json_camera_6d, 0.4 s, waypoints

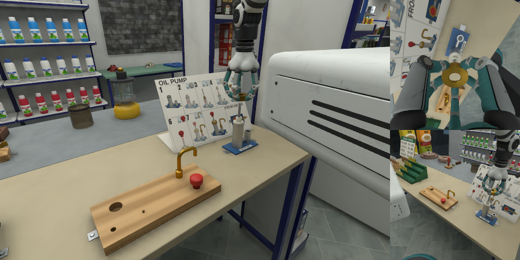R 168 -127 740, 2 91 42, 3 42 -91, 46, tips 0 -32 146, 30 -10 146, 18 25 146, -18 25 146, -30 -10 146. Camera 420, -1 -91 -42
{"arm": {"position": [0.168, -0.127, 0.740], "rotation": [0.999, -0.027, 0.021, 0.031, 0.423, -0.906], "gripper": 0.046, "thumb": [0.000, -0.032, 0.146], "index": [0.030, -0.010, 0.146], "middle": [0.018, 0.025, 0.146], "ring": [-0.018, 0.025, 0.146], "little": [-0.030, -0.010, 0.146]}}

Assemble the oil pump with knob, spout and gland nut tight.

{"arm": {"position": [0.168, -0.082, 0.761], "rotation": [0.999, -0.024, 0.025, 0.033, 0.421, -0.906], "gripper": 0.032, "thumb": [0.000, -0.007, 0.133], "index": [-0.003, 0.002, 0.126], "middle": [-0.002, -0.006, 0.124], "ring": [0.003, -0.004, 0.124], "little": [0.002, 0.001, 0.126]}}
